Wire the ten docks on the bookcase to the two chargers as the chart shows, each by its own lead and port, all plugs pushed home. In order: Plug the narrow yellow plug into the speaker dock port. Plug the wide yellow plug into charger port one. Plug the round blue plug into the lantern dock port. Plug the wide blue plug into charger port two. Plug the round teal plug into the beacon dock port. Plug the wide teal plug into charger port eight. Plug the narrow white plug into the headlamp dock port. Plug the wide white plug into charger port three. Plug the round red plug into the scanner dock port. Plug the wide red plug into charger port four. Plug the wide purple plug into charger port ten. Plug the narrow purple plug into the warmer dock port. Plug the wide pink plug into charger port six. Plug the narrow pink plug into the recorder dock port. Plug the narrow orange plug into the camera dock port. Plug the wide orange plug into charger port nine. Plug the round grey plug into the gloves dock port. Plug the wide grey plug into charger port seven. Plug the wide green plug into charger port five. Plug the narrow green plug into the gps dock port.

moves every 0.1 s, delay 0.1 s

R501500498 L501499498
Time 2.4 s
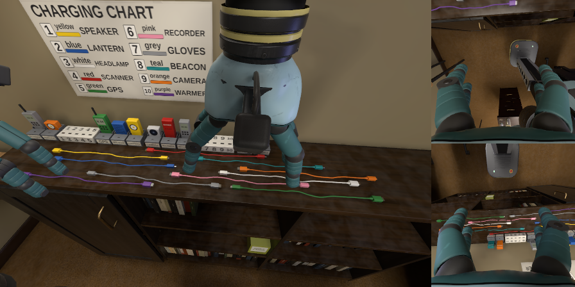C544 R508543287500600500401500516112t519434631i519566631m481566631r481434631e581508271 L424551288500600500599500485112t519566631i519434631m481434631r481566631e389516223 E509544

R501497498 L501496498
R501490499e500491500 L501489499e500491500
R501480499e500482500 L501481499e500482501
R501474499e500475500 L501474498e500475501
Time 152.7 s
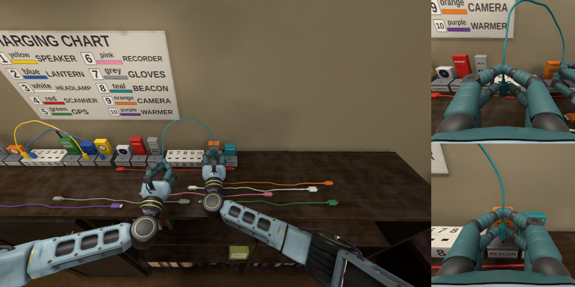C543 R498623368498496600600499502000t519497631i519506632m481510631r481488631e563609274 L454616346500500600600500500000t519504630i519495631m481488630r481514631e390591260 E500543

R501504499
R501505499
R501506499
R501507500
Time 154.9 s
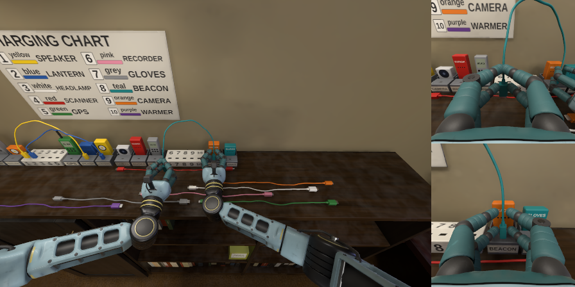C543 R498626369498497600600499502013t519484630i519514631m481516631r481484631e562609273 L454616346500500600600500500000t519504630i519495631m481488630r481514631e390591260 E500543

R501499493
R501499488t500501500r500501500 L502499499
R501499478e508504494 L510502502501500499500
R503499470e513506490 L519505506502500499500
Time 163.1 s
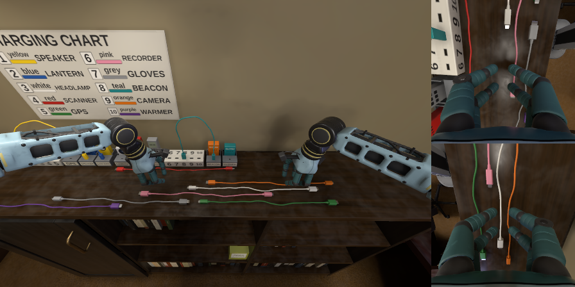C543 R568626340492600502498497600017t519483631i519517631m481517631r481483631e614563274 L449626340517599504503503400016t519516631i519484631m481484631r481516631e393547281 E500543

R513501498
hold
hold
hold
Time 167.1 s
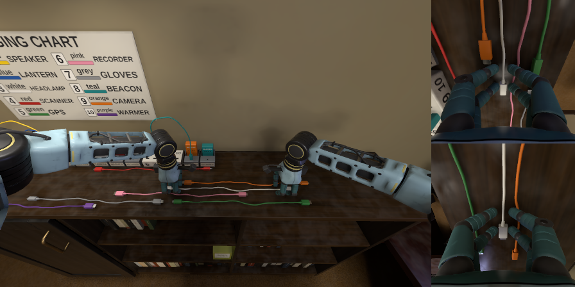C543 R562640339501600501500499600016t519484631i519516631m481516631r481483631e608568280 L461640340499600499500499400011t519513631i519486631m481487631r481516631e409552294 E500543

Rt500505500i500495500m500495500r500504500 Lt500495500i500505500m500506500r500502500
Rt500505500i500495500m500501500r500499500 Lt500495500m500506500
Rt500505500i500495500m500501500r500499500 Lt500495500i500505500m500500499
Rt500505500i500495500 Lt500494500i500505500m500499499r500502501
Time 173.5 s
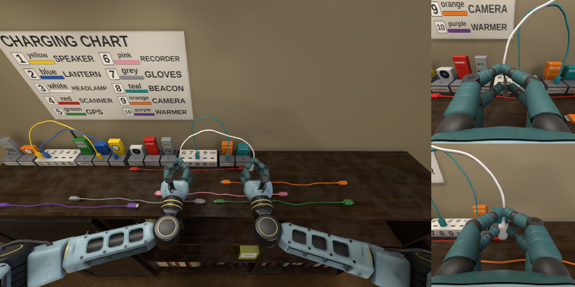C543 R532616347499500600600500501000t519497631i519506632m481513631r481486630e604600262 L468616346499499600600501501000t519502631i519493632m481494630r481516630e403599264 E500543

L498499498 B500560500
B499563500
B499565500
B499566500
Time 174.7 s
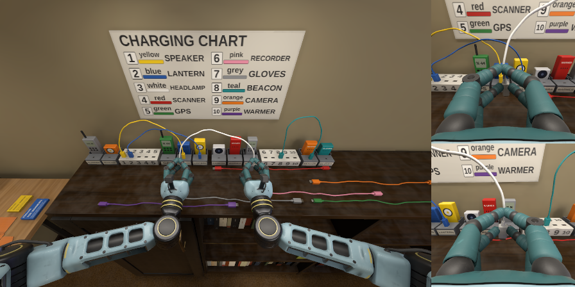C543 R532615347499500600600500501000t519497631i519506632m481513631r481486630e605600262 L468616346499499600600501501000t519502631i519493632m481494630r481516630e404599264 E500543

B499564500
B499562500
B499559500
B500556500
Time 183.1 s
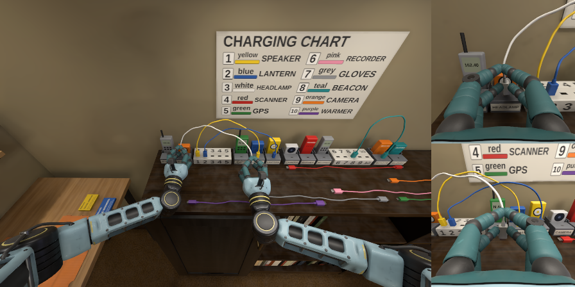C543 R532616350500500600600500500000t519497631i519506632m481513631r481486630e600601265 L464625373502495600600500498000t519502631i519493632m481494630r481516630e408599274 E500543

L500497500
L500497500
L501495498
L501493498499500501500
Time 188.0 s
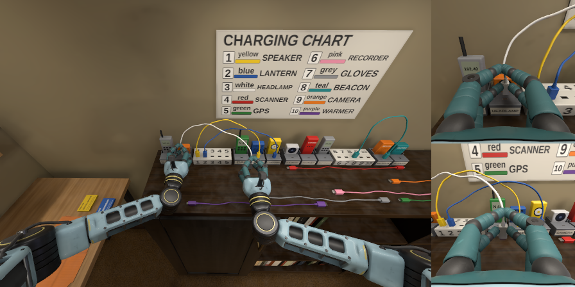C543 R532616349500500600600500500000t519497631i519506632m481513631r481486630e600600263 L464623372500498600600501500000t519502631i519493632m481494630r481516630e407598273 E500543

hold
L500501499
L500503498
L500504498
L499504498
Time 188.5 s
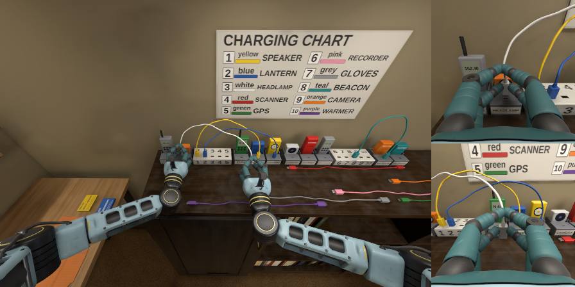C543 R532616349500500600600500500000t519497631i519506632m481513631r481486630e600600263 L464623372500498600600501500000t519502631i519493632m481494630r481516630e407598272 E500543

L499503499
L500503499
L500504499
L500507499
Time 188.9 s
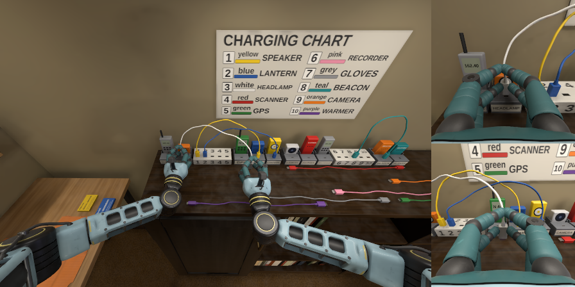C543 R532616349500500600600500500000t519497631i519506632m481513631r481486630e600600263 L464625372500498600600501500000t519502631i519493632m481494630r481516630e408599272 E500543

L500509500
L500510501
L500512502
L499514503
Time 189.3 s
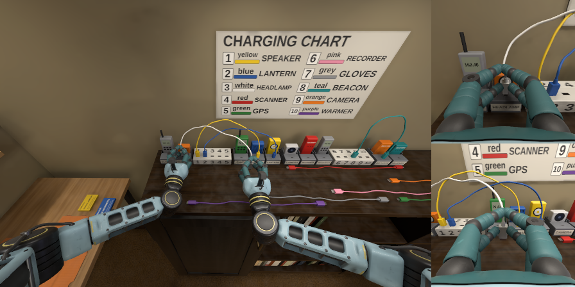C543 R532616350500500600600500500000t519497631i519506632m481513631r481486630e600601265 L464625373500497600600501500000t519502631i519493632m481494630r481516630e408600274 E500543

L499514503
hold
hold
hold
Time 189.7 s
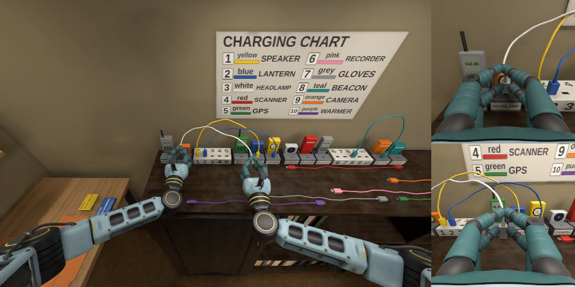C542 R532616351500500600600500500000t519497631i519506632m481513631r481486630e600601266 L464626373500496600600501500000t519502631i519493632m481494630r481516630e409600275 E500543

hold
hold
hold
L499505503
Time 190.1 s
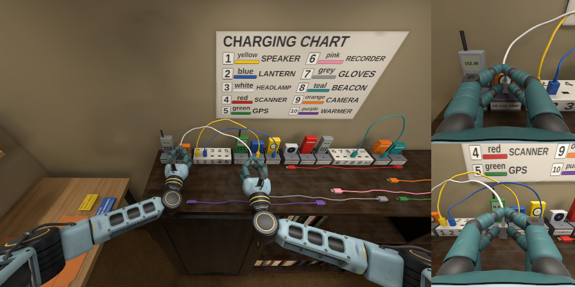C543 R532616351500500600600500500000t519497631i519506632m481513631r481486630e600601265 L464626373500496600600501500000t519502631i519493632m481494630r481516630e409600275 E500543

L499498502e496495502
L500497502
L500496501
L500495498
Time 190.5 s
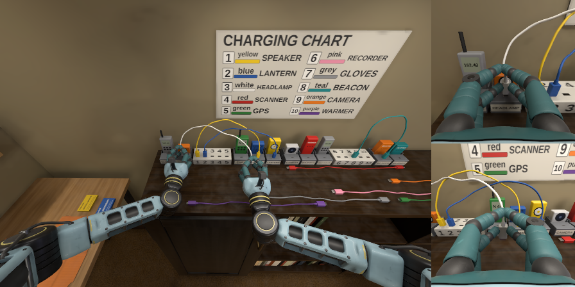C543 R532616350500500600600500500000t519497631i519506632m481513631r481486630e600600263 L464625372500498600600501500000t519502631i519493632m481494630r481516630e408599273 E500543

L500494497
L500494497500500500500
L500496499499500499500
hold
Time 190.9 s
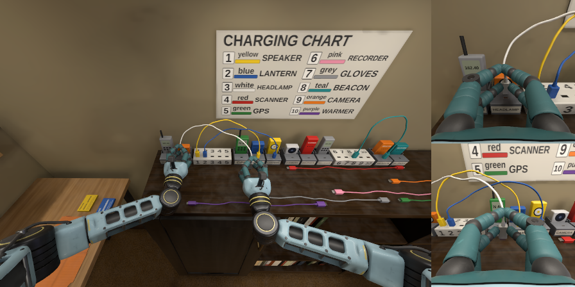C543 R532616349500500600600500500000t519497631i519506632m481513631r481486630e600600263 L464623372500499600600501500000t519502631i519493632m481494630r481516630e407598273 E500543

hold
hold
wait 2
L500499499
L500500498
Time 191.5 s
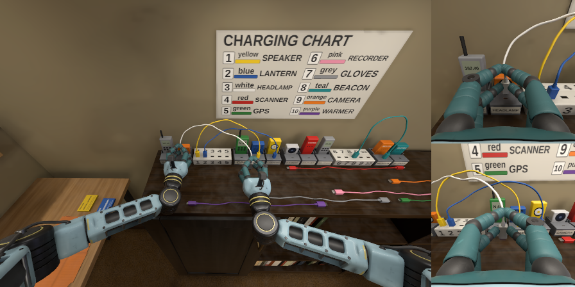C543 R532616349500500600600500500000t519497631i519506632m481513631r481486630e600600263 L464623372500499600600500500000t519502631i519493632m481494630r481516630e407598273 E500543

L500501496
L501502495
L500503496
L500503498
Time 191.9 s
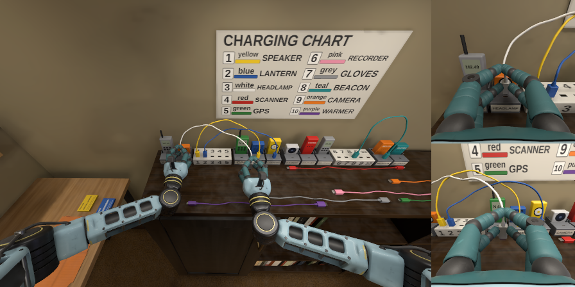C543 R532616349500500600600500500000t519497631i519506632m481513631r481486630e600600263 L464624371500499600600500500000t519502631i519493632m481494630r481516630e407598272 E500543

L500503499
L500503499
L500503499
hold
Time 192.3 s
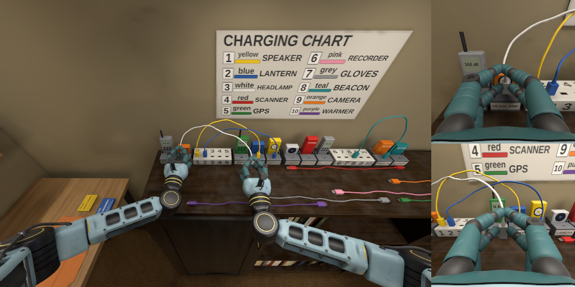C543 R532616349500500600600500500000t519497631i519506632m481513631r481486630e600600263 L464625371500499600600500500000t519502631i519493632m481494630r481516630e407599272 E500543

hold
hold
L500503500
L500505500
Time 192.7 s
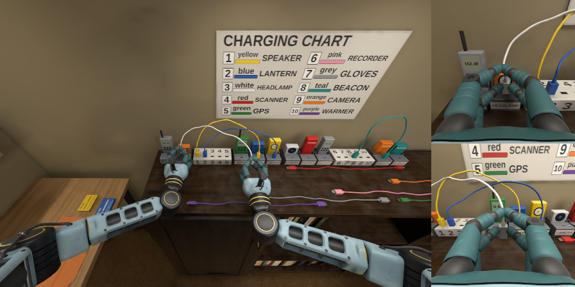C543 R532616350500500600600500500000t519497631i519506632m481513631r481486630e600600263 L464625371500499600600500500000t519502631i519493632m481494630r481516630e407599272 E500543

L500507501
L500508501
L500509502
L500510502
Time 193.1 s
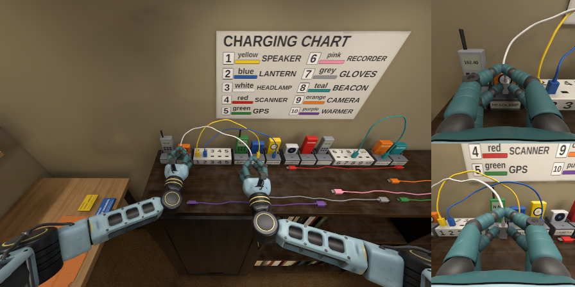C543 R532616350500500600600500500000t519497631i519506632m481513631r481486630e600601264 L464626372500498600600500500000t519502631i519493632m481494630r481516630e408599273 E500543

hold
L500507501
L500507501499500500500
hold
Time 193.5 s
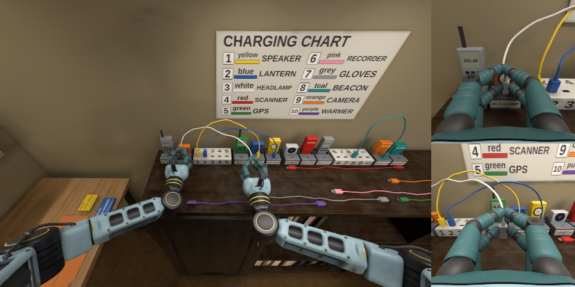C543 R532616350500500600600500500000t519497631i519506632m481513631r481486630e600601264 L464627372500498600600500500000t519502631i519493632m481494630r481516630e409600274 E500543

hold
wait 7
L500503500
L500499499t500477484i500536472m500531477r500466480
L500499499t500493494i500517489m500514492r500481493
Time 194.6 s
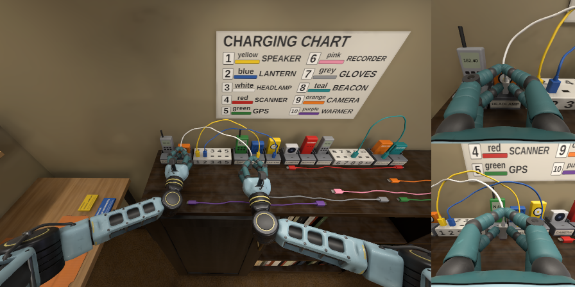C543 R532616350500500600600500500000t519497631i519506632m481513631r481486630e600601264 L464627372500499600600500500000t519502631i519493632m481494630r481516630e409600274 E500543

Lt500510499i500496498m500494500r500497500
Lt500514500i500490499m500490501r500501501
Lm500489501r500501501
Li500492501r500501501
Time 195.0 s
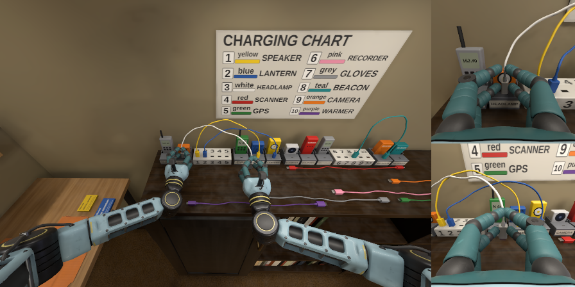C543 R532616350500500600600500500000t519497631i519506632m481513631r481486630e600600263 L464627371500500600600500500008t519513630i519489631m481487631r481517631e408599272 E500543

L499499498m500497500
L499499493
R498500499 L499499486m500501500r500499500
R488501500 L500499473
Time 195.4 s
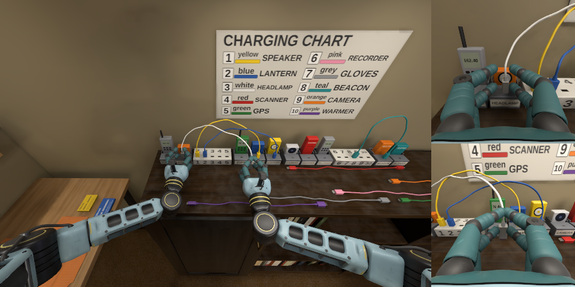C543 R532616349500500600600500500000t519497631i519506632m481513631r481486630e600600263 L464627370500499600600500500017t519517631i519484631m481482631r481519632e408599271 E500543

R474503502501500499500 L498496462e484498486
R457504504501499499500 L487487457e473491482
R445506505501499499500 L475477458499499500500e464482478
R438507506501499499500 L469473467e464478479
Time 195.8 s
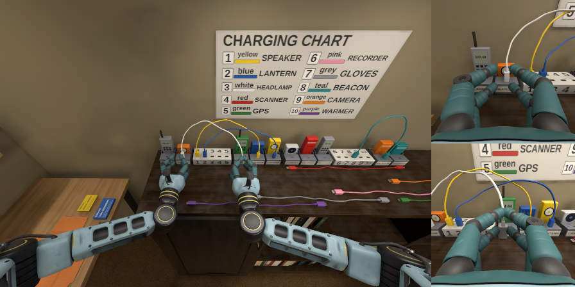C543 R521618351500499600600500500000t519497631i519506632m481513631r481486630e593604266 L461624357500500600600500500017t519517631i519483631m481483631r481518632e401598266 E500543

R438507508501499498500 L471475478
R447507519 L481484489
R460507531500499499500e453496520
R477505540 L500497499
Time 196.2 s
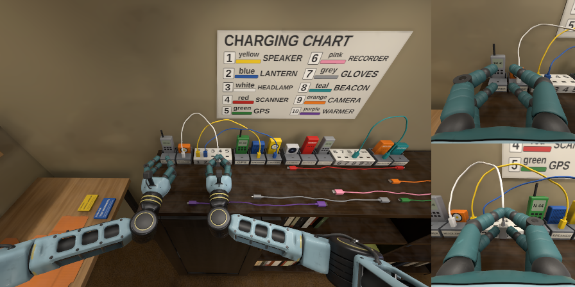C543 R501620357499498600600497501000t519497631i519506632m481513631r481486630e574609272 L453616349500501600600500500018t519517631i519483631m481483631r481517632e391591260 E500543

R491504541 L502498499500500500500
R499503533
R502501522
R502500511
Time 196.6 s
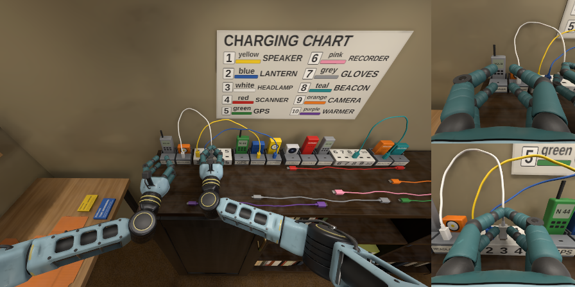C543 R496622370499497600600497501000t519497631i519506632m481513631r481486630e562606278 L453616349500501600600500500018t519517631i519483631m481483631r481517632e390590259 E500543

R502500504
hold
hold
hold
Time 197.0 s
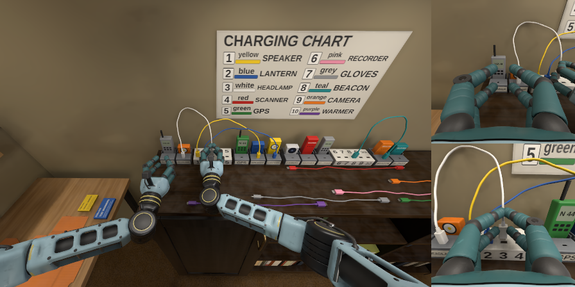C543 R496622373498498600600497502000t519497631i519506632m481513631r481487630e561605279 L453616349500501600600500500018t519517631i519483631m481483631r481517632e390590259 E500543

hold
hold
hold
L502500500
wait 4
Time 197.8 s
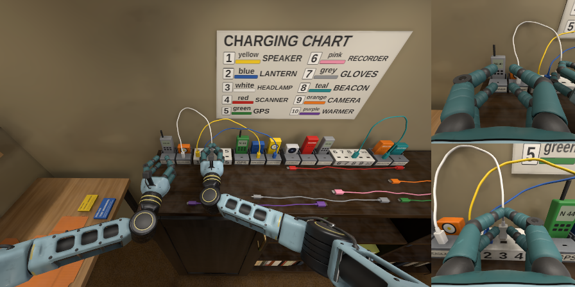C543 R496622373498498600600497502000t519497631i519506632m481513631r481487630e561605279 L453616349500501600600500500018t519517631i519483631m481483631r481517632e390591260 E500543

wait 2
R501501500
R502502500
R502503500
R502504500
R501504500
R500504499
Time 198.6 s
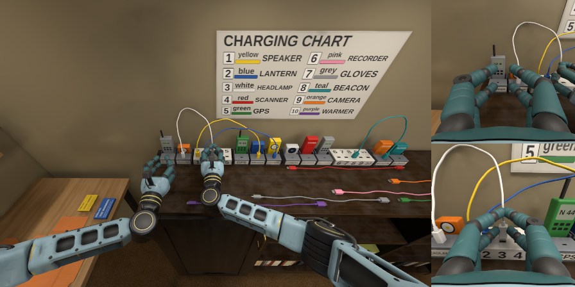C543 R497623373498498600600497502000t519497631i519506632m481513631r481487630e561605279 L453616350500501600600500500018t519517631i519483631m481483631r481517632e390591260 E500543

R500505499
R500506500
R500508501
R500509501
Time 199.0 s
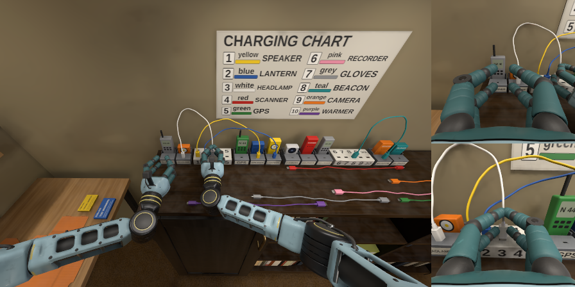C543 R497624373498498600600497501000t519497631i519506632m481513631r481487630e560605279 L453616350500501600600500500018t519517631i519483631m481483631r481517632e390591260 E500543

R500511502
R500512502
hold
Ri500459465
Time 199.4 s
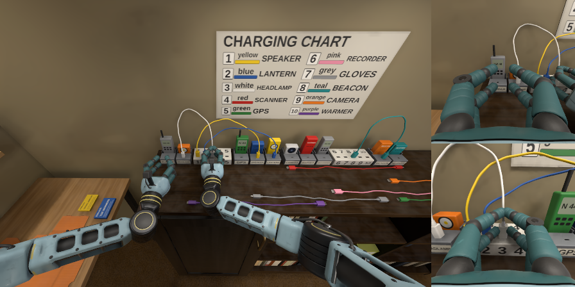C543 R497626374498497600600498502000t519497631i519506632m481513631r481487630e559606280 L453616350500501600600500500018t519517631i519483631m481483631r481517632e390591261 E500543

hold
hold
R501504501t500524483i500462470m500463475r500536476
R502502500t500511492i500478485m500476488r500523489
R502501500t500494499i500500496m500494498r500506498e504498502
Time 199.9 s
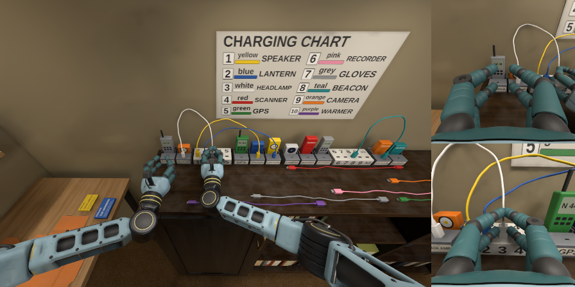C543 R497626374498497600600497502000t519497631i519506632m481513631r481487630e559606280 L453616350500501600600500500018t519517631i519483631m481483631r481517632e390591261 E500543

R502501500500500500500t500489501i500508499m500501500r500499501
Ri500510500m500501500 L499498499500504503500
R502501499i500508501r500499501 L498497498500508505500
R501501497i500504501 L495496498500513509500
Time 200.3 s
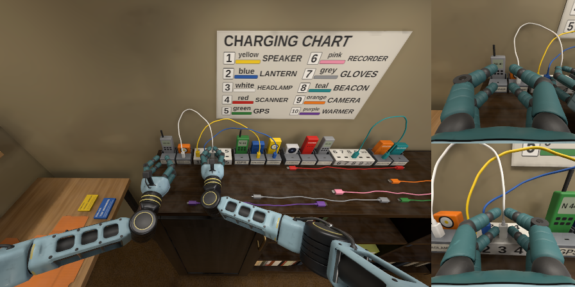C543 R497626373498498600600497502007t519488631i519511630m481515631r481486631e560605279 L453616350501501600600501499018t519517631i519483631m481483631r481517632e390590260 E500543

R501501495 L494496498500517511500
R501501491 L493496498499519513500
R501500484i500499500 L493496498498519514500
R501498471 L493496498497519514500
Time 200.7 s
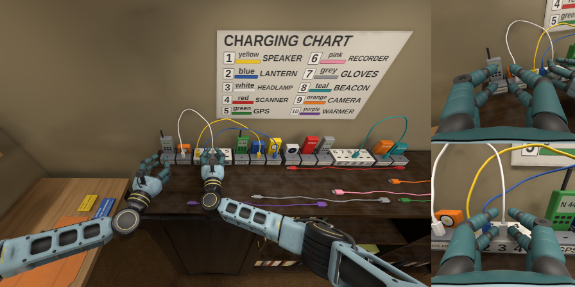C543 R497627371498498600600497502013t519486631i519515631m481516631r481484632e561606278 L451615349520503598597513480018t519517631i519483631m481483631r481517632e383582255 E500543

R504495460501498499500r500501499 L494497499496519515500
R513492456502490497500e544503487 L493498499495518515500
R523490459503481494500e566491489 L493498500495517515500
R534489472504475489500e577477493 L494499500494517515500
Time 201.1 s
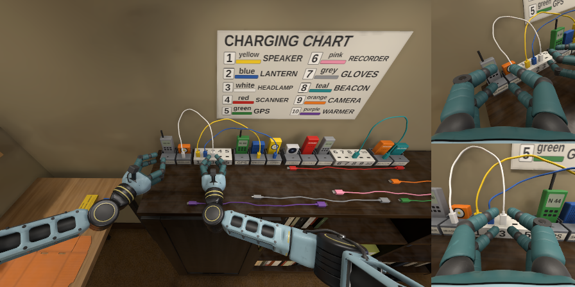C543 R498625358494497600600496506012t519486631i519514631m481515631r481485631e570609273 L449614349540513591586529457018t519517631i519483631m481483631r481517631e379573251 E500543

R540490485504473484500e576465493 L494499500493517516500
R542490491503473481500e570456492 L493500500492516516500
R541491491501474479500 L493500500492516516500
R541492491499475478500 L492501500491516515500
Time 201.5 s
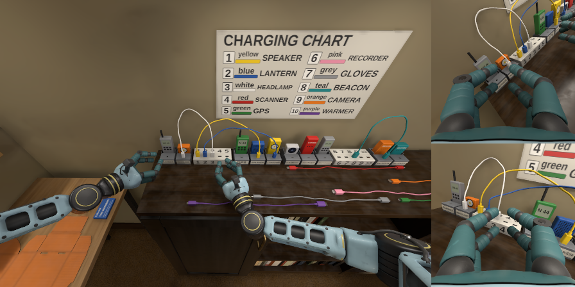C543 R510622351462498593590478537012t519486631i519514631m481515631r481486631e597598271 L446615349554530579568540438018t519517631i519483631m481483631r481517631e376566249 E500543

R543493494498476477500 L492502499490515515500
R544494497495478476500 L492504500489514515500
R545495499493479475500 L493505500489514515500
R545496501491480474500 L494505501488513515500
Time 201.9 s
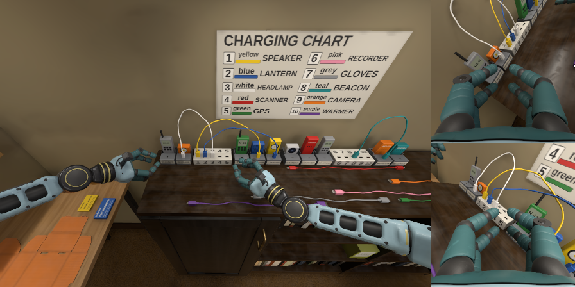C543 R524620348438515577566457561012t519486631i519514631m481515631r481486631e615580264 L443616349561549562546542422018t519517631i519483631m481483631r481517631e376563251 E500543

R544498503489480475500e515470489 L493505501487512516500
R543499504487482475500e509477494 L494506500486511517500
R541501504484484475500 L494507500486510517500
R539503503482486475500 L495507500486508518500
